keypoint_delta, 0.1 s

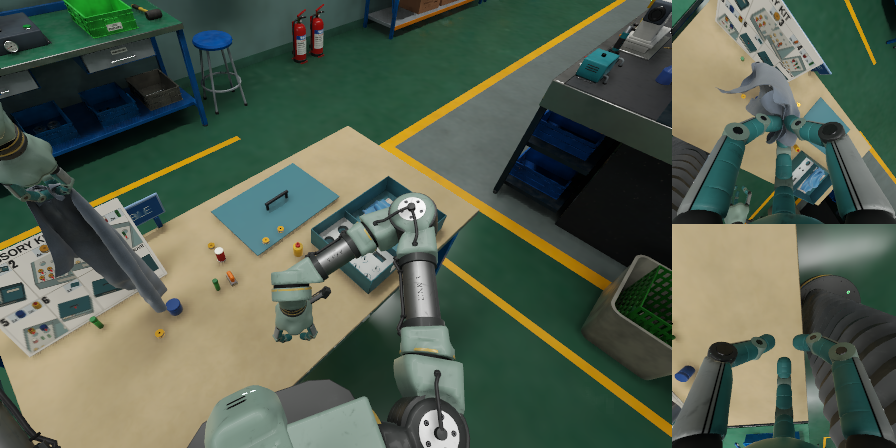R -57 853 350, 0 100 1, 11 1 -99, 25, tips 0 -20 147, 17 10 146, -17 10 146. L -528 503 485, -19 94 30, -47 -35 81, 2, tips 0 8 146, 8 -6 145, -8 -5 147. Base. Camera 1062, 4 77 64, 100 -5 0

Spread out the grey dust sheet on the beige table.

R500500500499500504500500495t500499500i500500500m500500500 L506467493478481535508510483t500473480i468520470m534520468 B500500500
